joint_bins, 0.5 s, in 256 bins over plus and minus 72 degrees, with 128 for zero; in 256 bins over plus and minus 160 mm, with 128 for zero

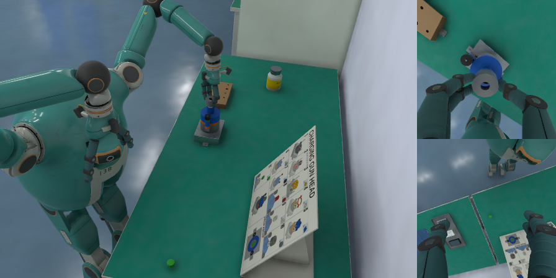R joints -6 147 55 101 -34 95 140, 322 -187 395, 0 0 -100, 0 100 0, 126, tips 0 -75 146, 12 74 147, -12 74 147. L joints 57 131 -53 124 119 -72 155, 278 462 180, 0 -1 -100, 78 -62 1, 37, tips 0 27 145, 12 -27 146, -12 -27 146. Torso joints 466. Base. Camera 867 -711 1067, -35 69 -64, 88 47 3

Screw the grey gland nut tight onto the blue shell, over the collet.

128 128 128 128 128 128 128 255 128 128 128 128 128 128 128 128 128 127 127 128 128 127 129 129 45 128 128 128 128 128 128 128 128 128 128 128 128 128
